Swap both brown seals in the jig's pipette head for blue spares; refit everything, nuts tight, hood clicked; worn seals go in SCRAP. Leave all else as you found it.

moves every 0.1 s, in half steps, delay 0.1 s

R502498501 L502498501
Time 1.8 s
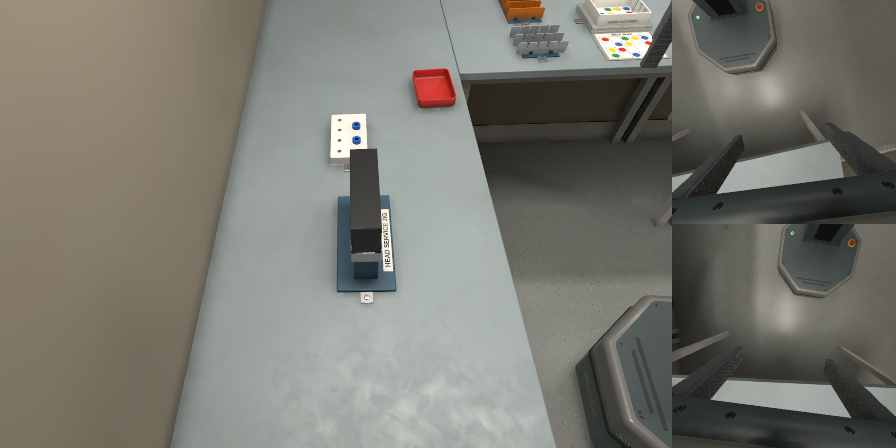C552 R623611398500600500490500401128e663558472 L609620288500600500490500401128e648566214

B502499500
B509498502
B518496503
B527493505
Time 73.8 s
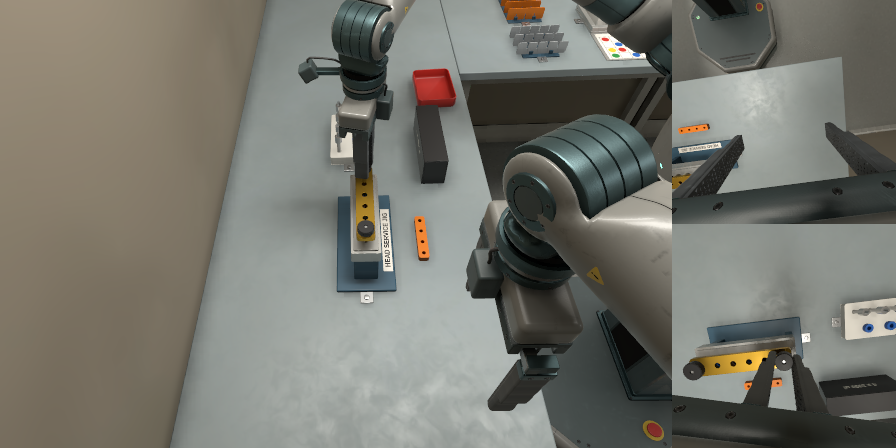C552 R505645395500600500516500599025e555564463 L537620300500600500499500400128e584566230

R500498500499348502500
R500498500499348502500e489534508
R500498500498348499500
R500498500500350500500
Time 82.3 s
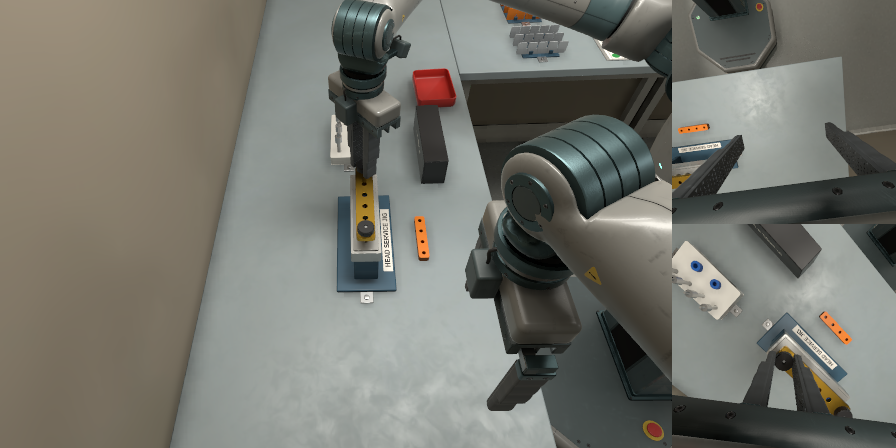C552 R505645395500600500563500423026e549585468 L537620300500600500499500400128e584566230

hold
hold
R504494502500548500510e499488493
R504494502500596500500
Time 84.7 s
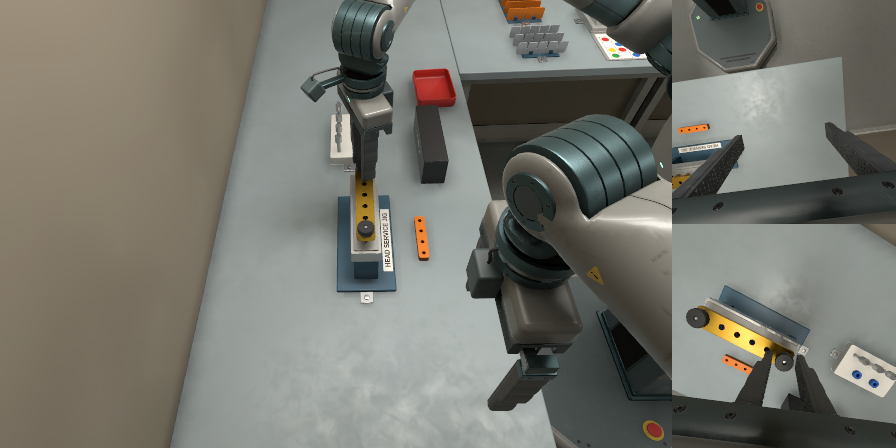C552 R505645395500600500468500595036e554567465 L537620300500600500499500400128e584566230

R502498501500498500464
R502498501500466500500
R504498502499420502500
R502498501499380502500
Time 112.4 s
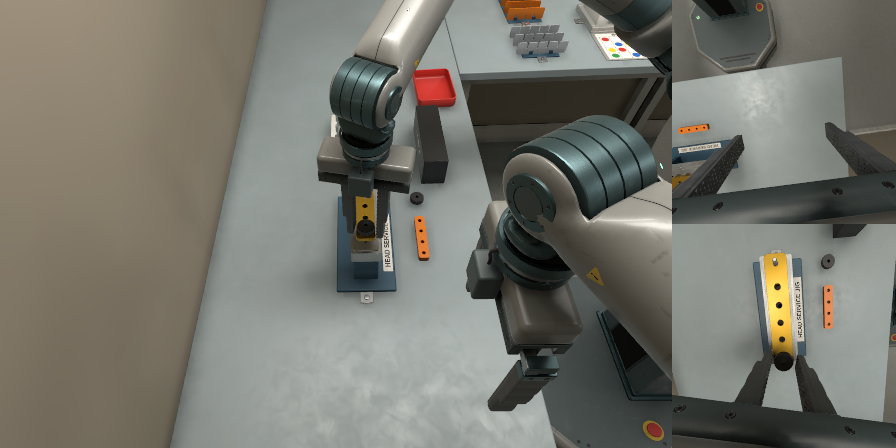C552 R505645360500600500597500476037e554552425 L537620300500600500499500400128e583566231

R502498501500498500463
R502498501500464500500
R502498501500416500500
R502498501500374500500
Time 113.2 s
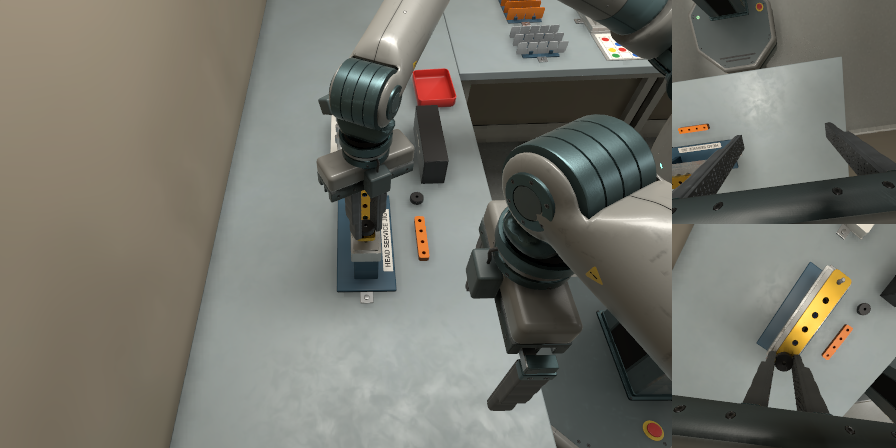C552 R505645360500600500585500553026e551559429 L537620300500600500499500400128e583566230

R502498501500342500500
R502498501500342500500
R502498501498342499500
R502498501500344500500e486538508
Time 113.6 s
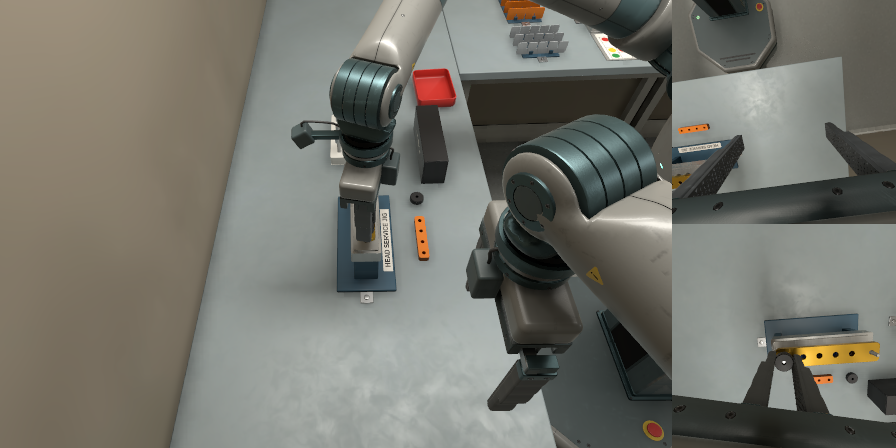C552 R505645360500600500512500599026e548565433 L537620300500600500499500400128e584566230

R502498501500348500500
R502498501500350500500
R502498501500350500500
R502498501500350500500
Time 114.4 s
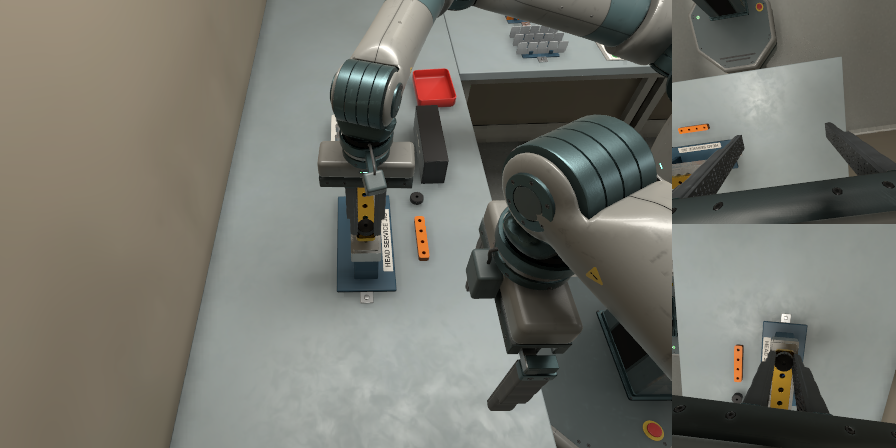C552 R505645360500600501400500496026e544576436 L537620300500600500499500400128e584566230

R502498501500350500500
R502498501500350500500
R502496501500350500500e495522497
R502496501500350500500
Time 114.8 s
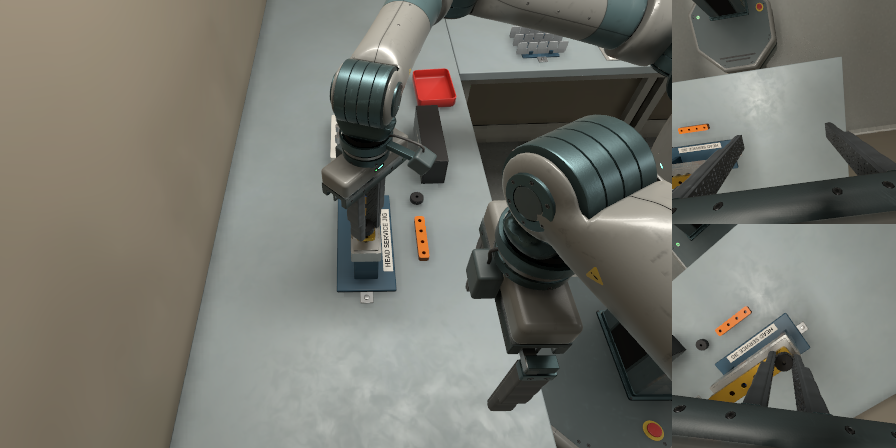C552 R505645360500600500447500415026e543581436 L537620300500600500499500400128e584566230

R502496501500350500500
R502494501500350500500
R502494501500350500500
R502492501500354500500
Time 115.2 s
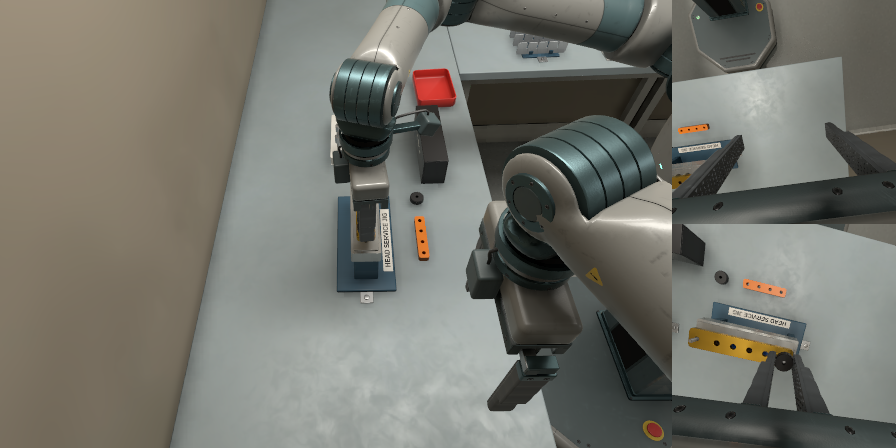C552 R505645360500600500518500402026e542584436 L537620300500600500499500400128e584566230

R502492501500392500500
R502492501500438500500
Re500496496
hold
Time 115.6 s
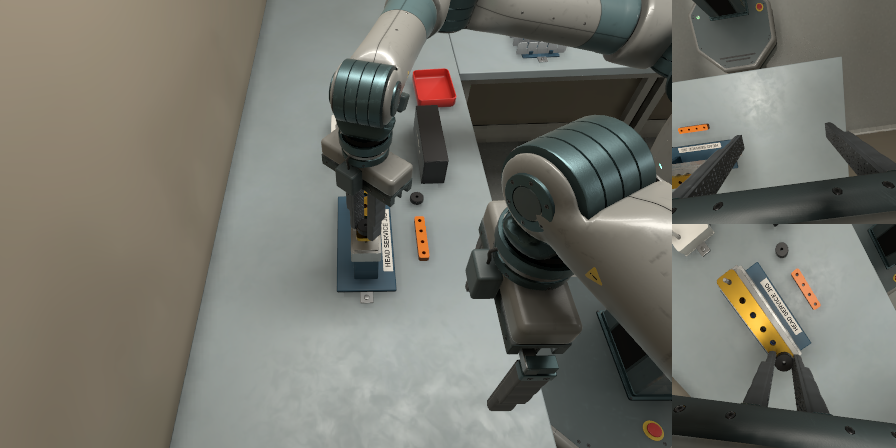C552 R505645360500600500575500434026e542586436 L537620300500600500499500400128e584566230

hold
hold
R502494501500548500510
R502494501500596500500
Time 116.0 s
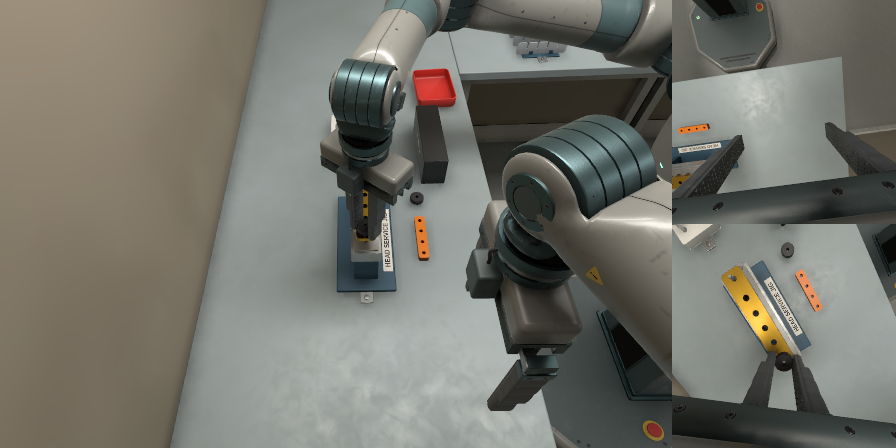C552 R505645360500600500577500436026e542586436 L537620300500600500499500400128e584566230

R504496502500634500500
R504500502500646500500
R503500504500648500500e504484497
R503500504500650500500
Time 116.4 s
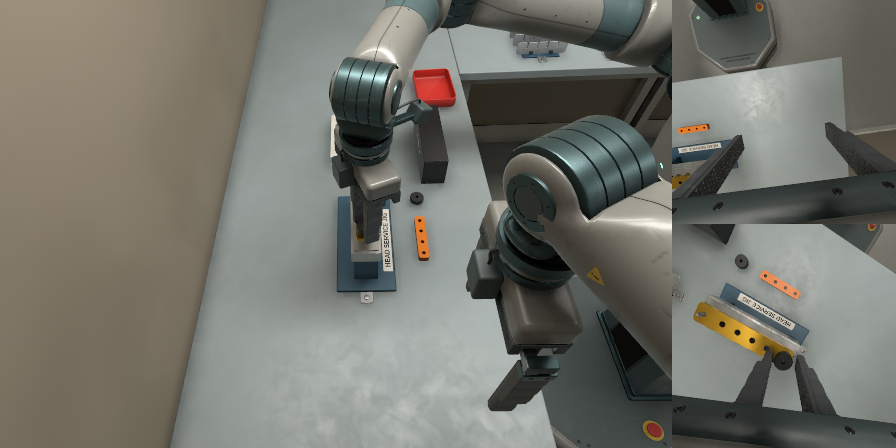C552 R505645360500600500526500403036e542584436 L537620300500600500499500400128e584566230

R504498502500650500500
R502498501500650500500
R502498501500650500500e506478494
R501500503500650500500
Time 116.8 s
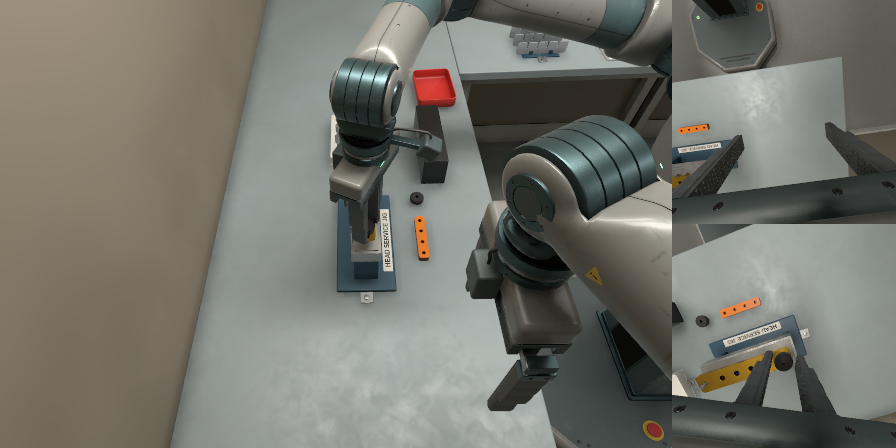C552 R505645360500600500436500423036e543579436 L537620300500600500499500400128e583566230

R501498503499650502500
R503498504499650502500
R504498502499650502500
R504498502500650500500e508476490
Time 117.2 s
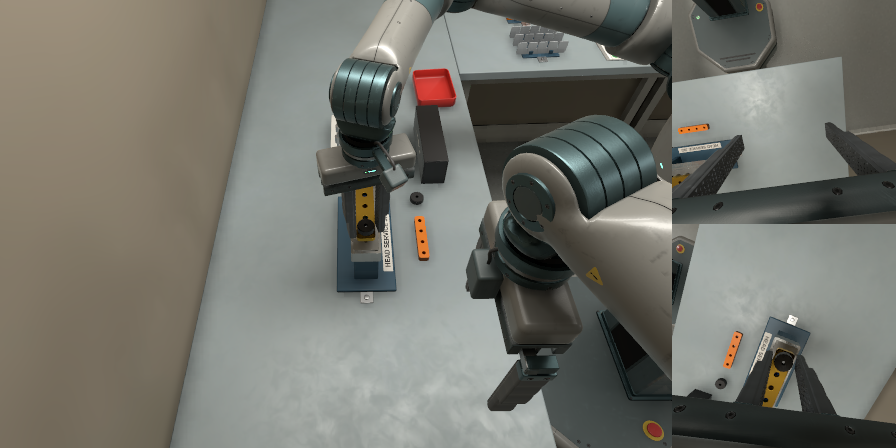C552 R505645360500600500401500488036e544576436 L537620300500600500499500400128e583566230

R502500501500650500500
R502500501500650500500
R502498501500636500500
R503498504500594500500
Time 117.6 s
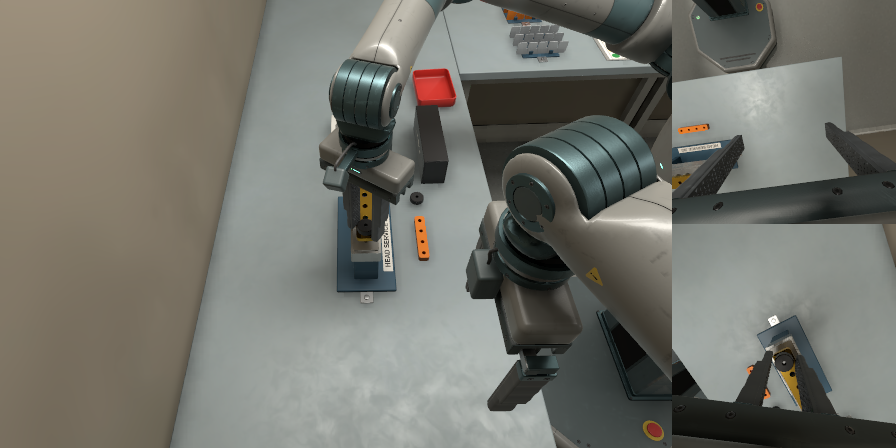C552 R505645360500600501425500567036e545572434 L537620300500600500499500400128e583566230

hold
hold
hold
hold
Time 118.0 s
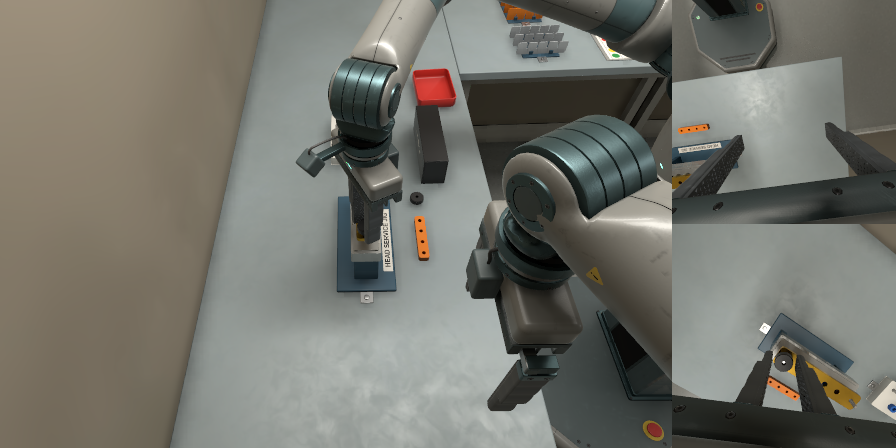C552 R505645360500600501458500591036e546570434 L537620300500600500499500400128e583566230

R502498501499452502464e496508498
R502498501499406502500
R502498501500368500500
R504498502500356500500
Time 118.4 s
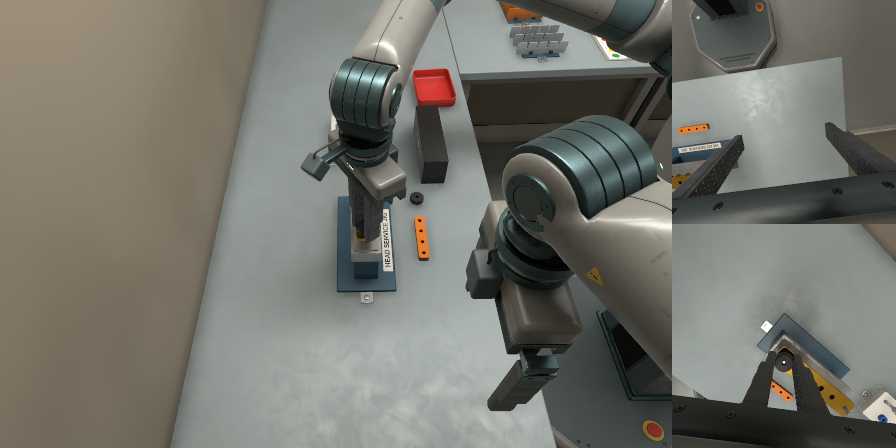C552 R505645360500600500441500580026e546570434 L537620300500600500499500400128e583566230

R504498502498350499500
R502498501498350499500e491530504
R502498501500350500500
R502498501500350500500
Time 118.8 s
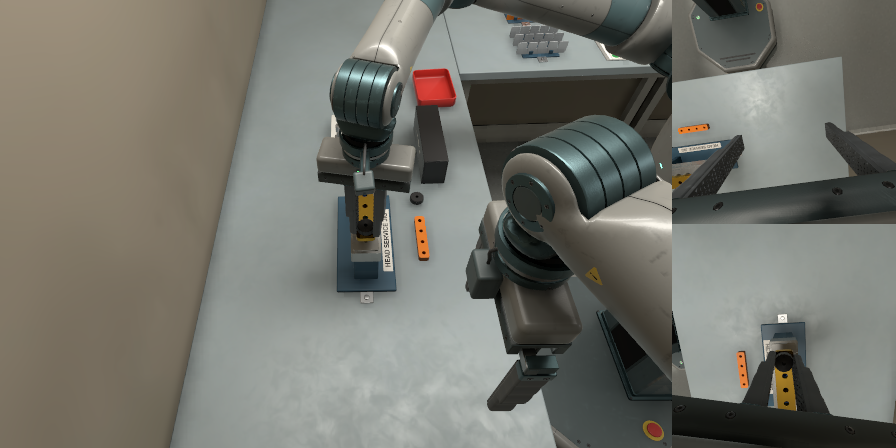C552 R505645360500600500401500510026e544575435 L537620300500600500499500400128e583566230

R502498501500350500500
R502498501500350500500
R501498503500350500500
R501496503500350500500
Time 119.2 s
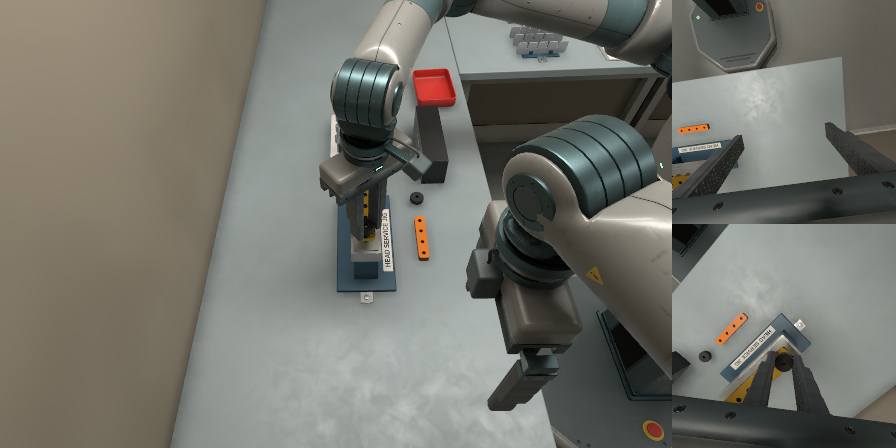C552 R505645360499600500427500432026e543579436 L537620300500600500499500400128e583566230

R502496501500350500500e495522497
R502496501500350500500
R502496501500350500500
R502496501500350500500
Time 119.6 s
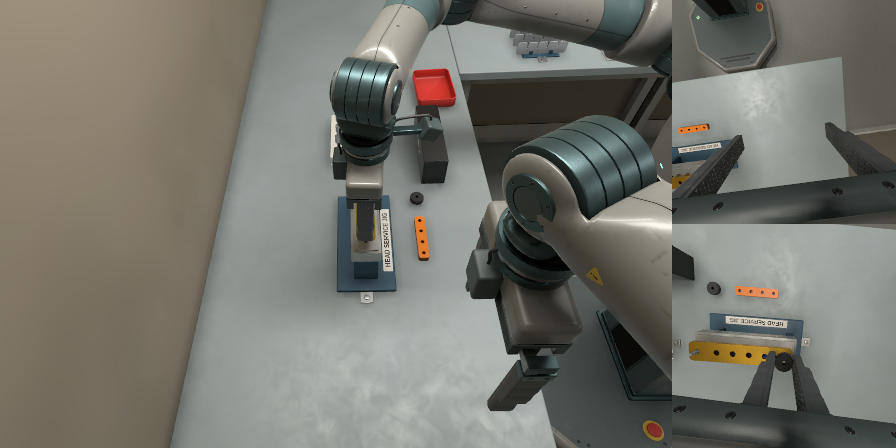C552 R505645360500600500514500401026e542584437 L537620300500600500499500400128e584566230

R502496501500364500500
R502496501499406502500
R502496501499450502500
hold
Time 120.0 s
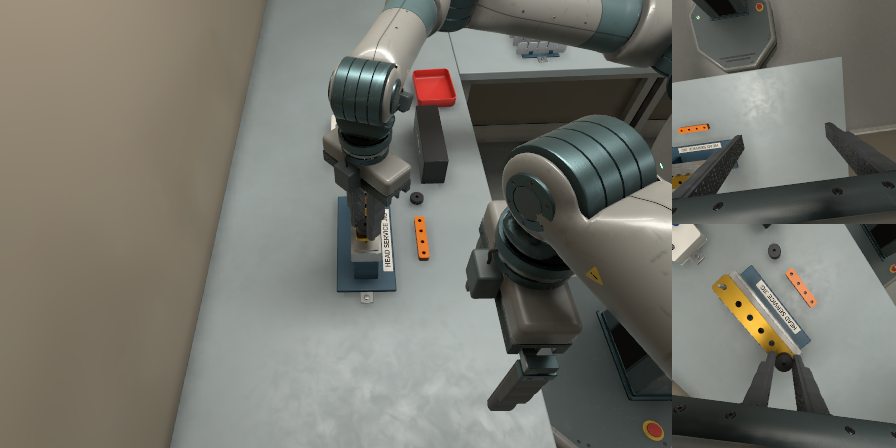C552 R505644360500600500571500430026e542586436 L537620300500600500499500400128e583566230

hold
hold
R502468501e504478493
R506438501500504500500
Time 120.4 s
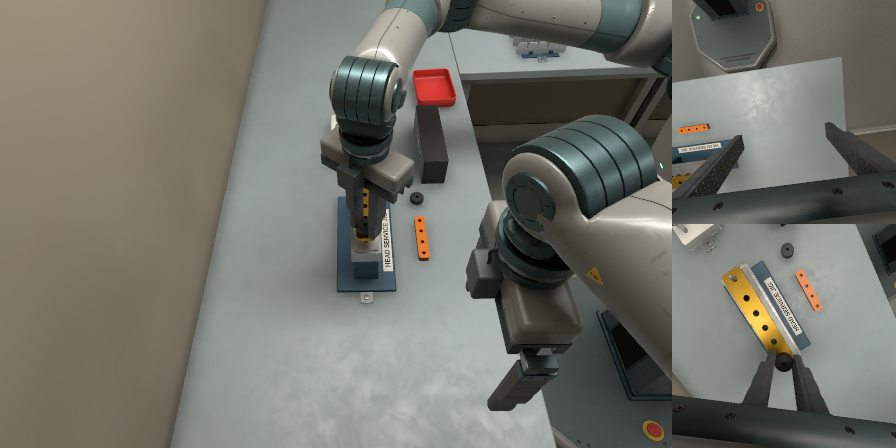C552 R505644360500600500577500436026e542586436 L537620300500600500499500400128e583566230

R528420495500522500500
R557426488500544500500
R590456481500560500500
R608492477500570500500
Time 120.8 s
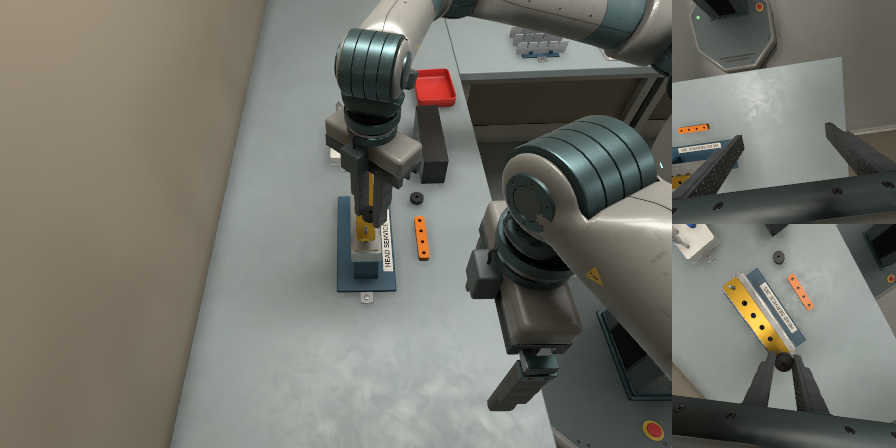C552 R510633358499600500567500426026e544577436 L537620300500600500499500400128e584566230

R613534477499576497500
R603568479499580497500
R582596483499582497500e493526501
R559614489499578497500e489540499
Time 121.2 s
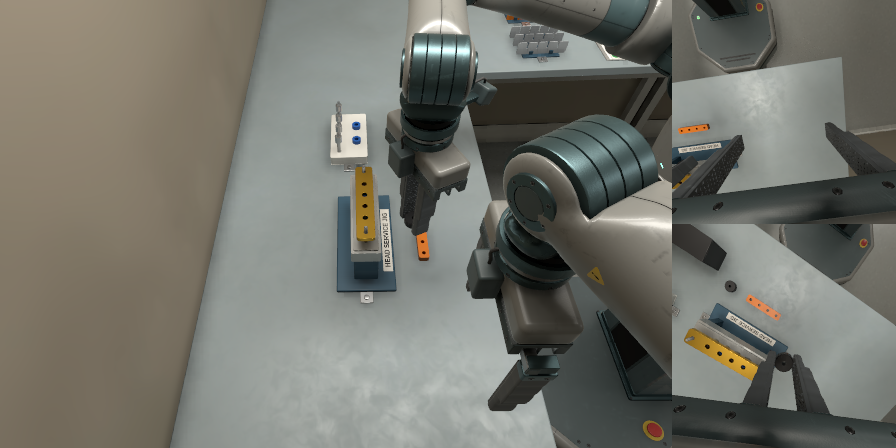C552 R527639354499600500530500404026e544577437 L537620300500600500499500400128e583566230

R534626496498572499500e487554500
R517630498498568499500e485562494
R506630501500562500500
R504622502500556500500
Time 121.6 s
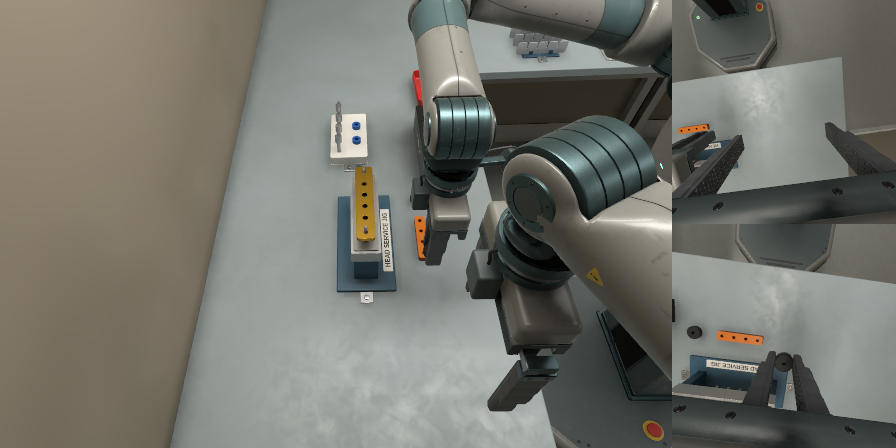C552 R532657353500600500493500400026e542583437 L537620300500600500499500400128e583566230

R504602502500540500500
R504578502499524502500
R502546501
hold
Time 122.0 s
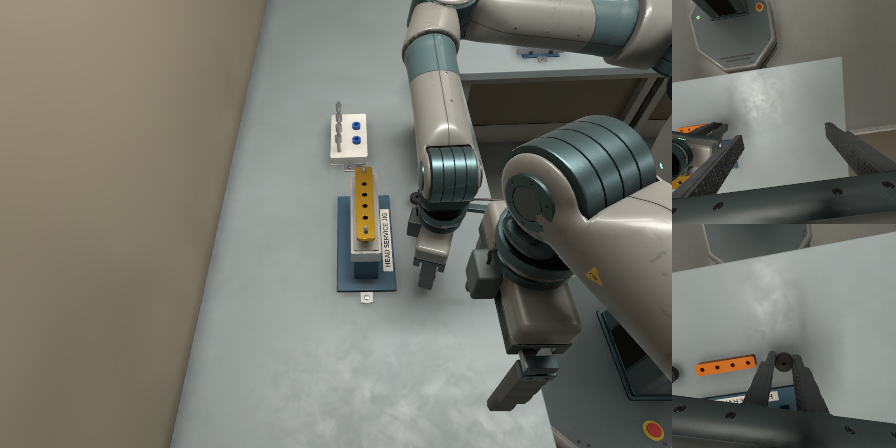C552 R532675353500600501468500405026e540593436 L537620300500600500499500400128e583566230

hold
hold
hold
R503498504500500500526
hold
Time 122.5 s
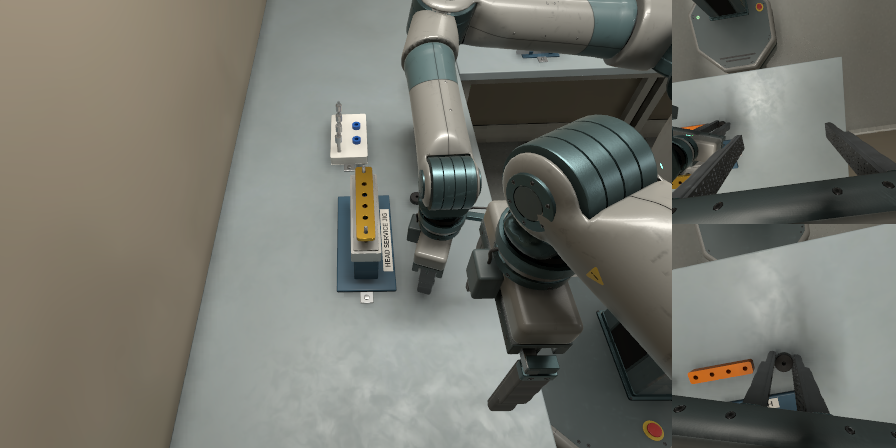C552 R532678353499600500466500406026e540595436 L537620300500600500499500400128e583566230

hold
R502498501
R502496501
R502492501
R502474501500504500500
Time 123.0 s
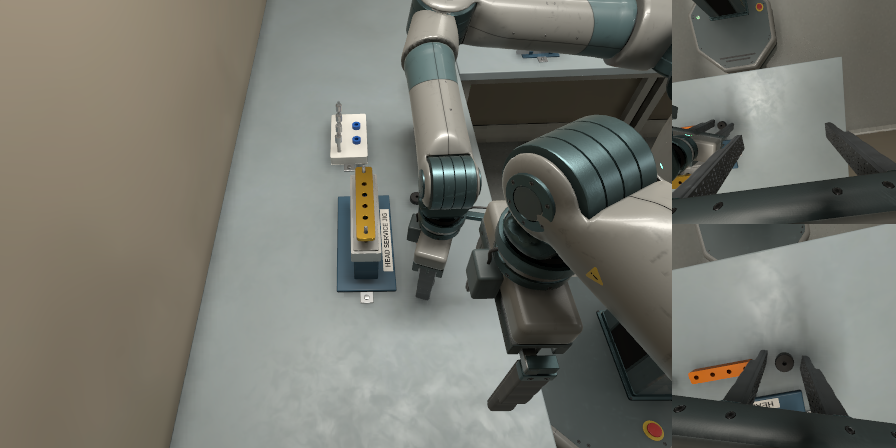C552 R532678353499600500466500406052e540595436 L537620300500600500499500400128e583566230

R502446501498510499500
R499414502498524499500
R497388505500542500500e513428505
R491376513500560500500
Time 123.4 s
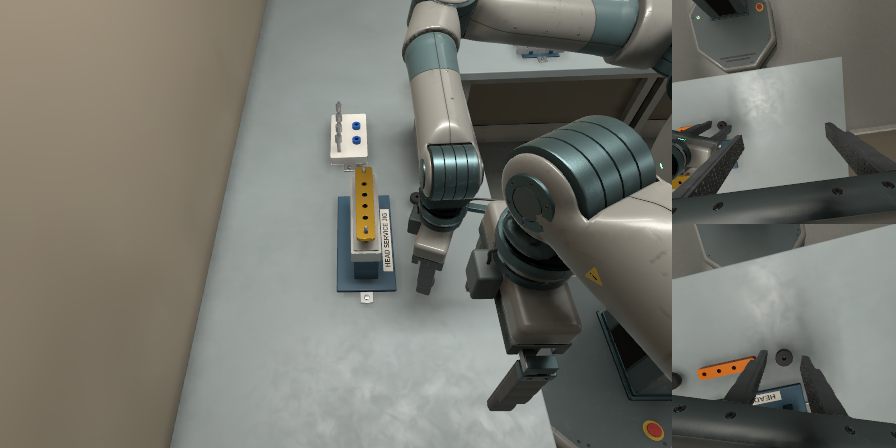C552 R532671353500600500461500408052e541591437 L537620300500600500499500400128e583566230

R480372521500574500500
R465380535500582500500
R448390549500588500500
R433410564500588500500
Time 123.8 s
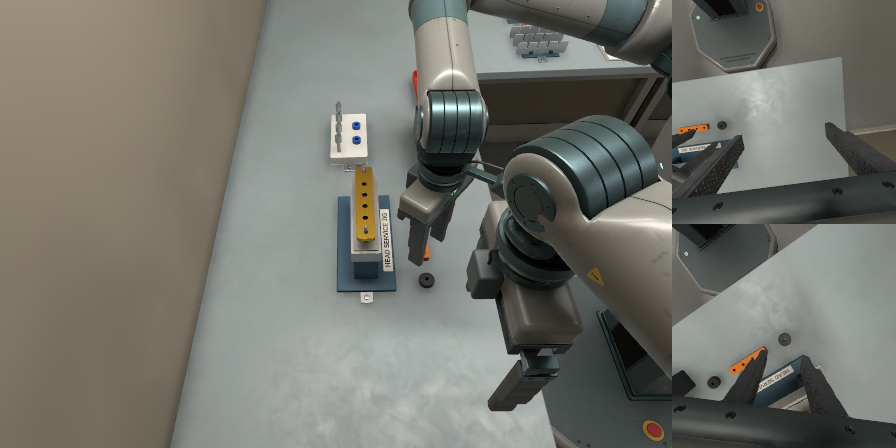C552 R529651356500600500430500429052e544577439 L537620300500600500499500400128e583566230

R421430573500586500500
R412454582500582500500e515478540
R407478586500578500500e510490535
R417504578500564500500
